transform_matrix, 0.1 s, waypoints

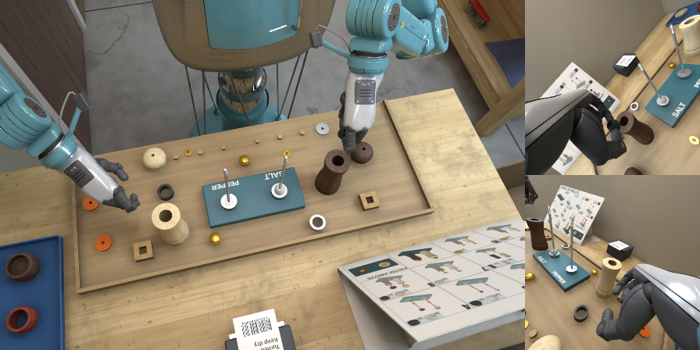R 403 -307 107, -11 41 -91, 96 28 1, 19, tips 17 23 106, 17 70 108, 6 44 74. L 415 111 173, 1 0 -100, -98 21 -1, 7, tips 18 -31 106, 18 -62 108, 6 -44 63. Base. Camera 735 -155 819, -39 13 -91, 24 97 4
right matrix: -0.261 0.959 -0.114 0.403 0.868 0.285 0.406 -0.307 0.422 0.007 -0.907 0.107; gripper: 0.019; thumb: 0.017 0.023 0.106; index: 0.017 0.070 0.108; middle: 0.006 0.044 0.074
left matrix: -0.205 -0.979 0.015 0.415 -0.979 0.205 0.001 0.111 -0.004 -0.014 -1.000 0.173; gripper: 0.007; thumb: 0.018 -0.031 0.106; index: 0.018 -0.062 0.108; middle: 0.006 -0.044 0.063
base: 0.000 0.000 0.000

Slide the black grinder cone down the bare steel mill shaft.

right matrix: -0.255 0.960 -0.116 0.404 0.871 0.280 0.404 -0.306 0.420 0.002 -0.908 0.106; thumb: 0.017 0.022 0.106
left matrix: -0.196 -0.980 0.017 0.419 -0.981 0.196 -0.002 0.088 -0.001 -0.017 -1.000 0.184; gripper: 0.000; thumb: 0.017 -0.032 0.105; index: 0.019 -0.057 0.106; middle: 0.006 -0.045 0.063
